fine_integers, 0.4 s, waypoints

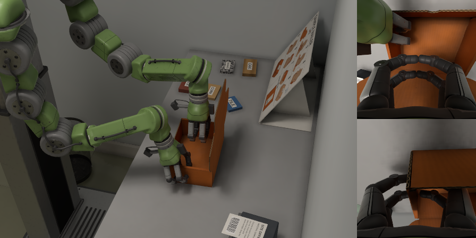R 515 -90 26, 36 2 -93, -5 100 0, 14, tips 19 -16 129, 18 14 129, -18 14 128, -18 -16 129. L 549 -1 122, 5 -15 -99, -5 99 -15, 0, tips 18 9 131, 18 -3 129, -18 -6 129, -18 7 130. Base. Camera 876 -1179 1253, -24 72 -65, 96 29 -4
51543,-8989,2637,-733,27754,111,1396,1873,-1613,12909,1842,1383,12851,-1842,1360,12778,-1842,-1551,12890,54853,-60,12155,-784,30843,-2273,0,1830,938,13091,1842,-329,12871,-1842,-601,12942,-1842,699,13007,0,0,0

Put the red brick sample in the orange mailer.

51751,-8822,5284,-845,27761,129,2587,1873,-2029,13005,1842,2037,12950,-1842,2060,12978,-1842,-2090,12990,52166,4463,13406,-775,30953,-2202,46,1831,724,12894,1842,-233,12862,-1842,-451,12912,-1842,450,12828,5,3,1
